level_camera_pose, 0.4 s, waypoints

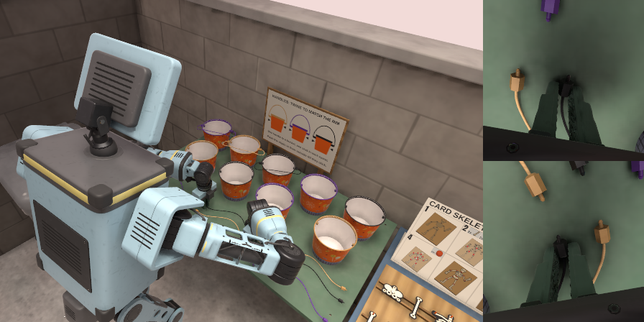R 108 1069 750, 1 100 -1, -66 0 -75, 12. L -117 1069 946, 0 100 0, 64 0 77, 12. Base. Camera 1081, 3 64 77, 100 -5 0
R527767438501600499434500425012 L471767487500600500564500577012 B500500500

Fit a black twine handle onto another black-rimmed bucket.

R527731439502600500470500405000 L471731486499600500584501554000
